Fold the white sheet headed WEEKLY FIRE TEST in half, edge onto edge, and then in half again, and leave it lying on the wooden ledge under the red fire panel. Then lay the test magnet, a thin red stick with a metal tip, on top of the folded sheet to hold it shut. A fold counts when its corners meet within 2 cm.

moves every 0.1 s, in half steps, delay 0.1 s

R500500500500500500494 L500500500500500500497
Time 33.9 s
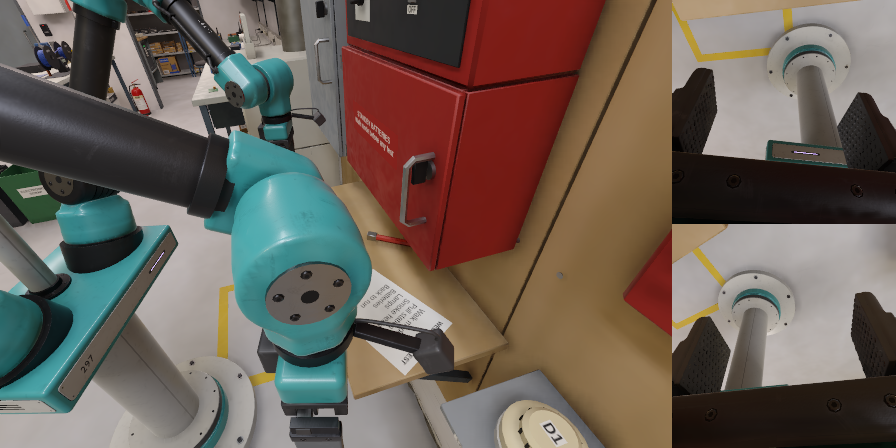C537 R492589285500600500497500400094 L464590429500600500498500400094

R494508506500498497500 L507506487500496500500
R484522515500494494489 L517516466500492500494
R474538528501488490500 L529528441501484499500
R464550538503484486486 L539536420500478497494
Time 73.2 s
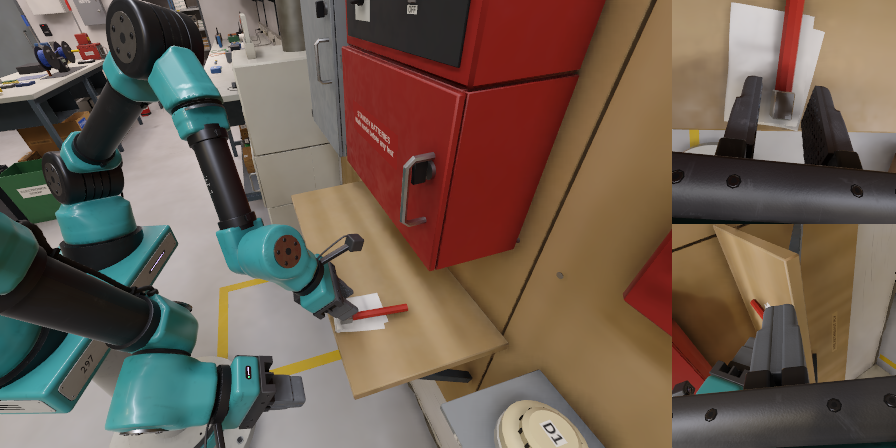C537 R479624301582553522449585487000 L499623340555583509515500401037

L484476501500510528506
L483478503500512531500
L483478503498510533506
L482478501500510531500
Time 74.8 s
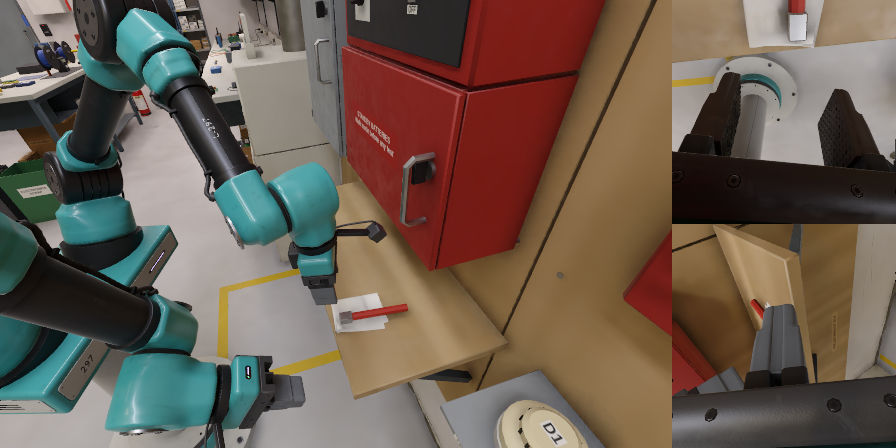C537 R479624301582553522449585487000 L490611341508600502496503400060

hold
hold
hold
hold
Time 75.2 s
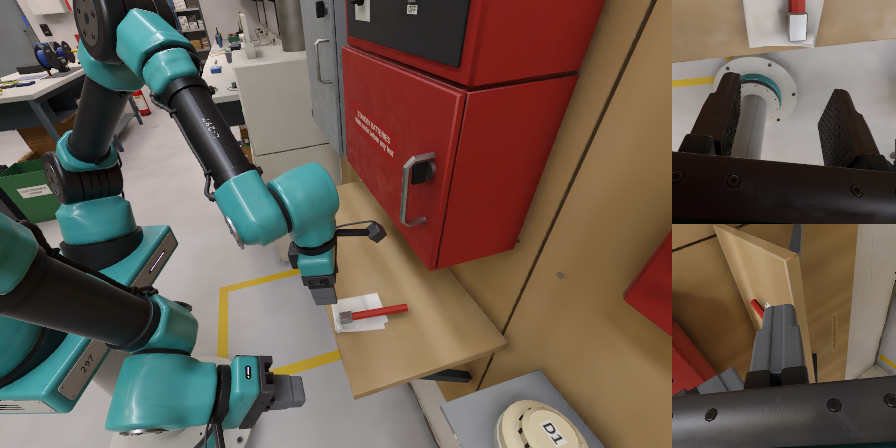C537 R479624301582553522449585487000 L490611341508600502496503400060

done
